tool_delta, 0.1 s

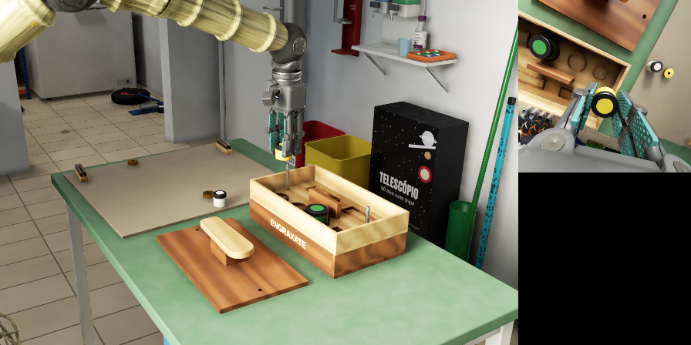R 58 454 1297, -1 100 0, -64 0 77, 37. Camera 633, 0 37 93, 100 0 0

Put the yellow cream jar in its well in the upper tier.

R520454498500500500492
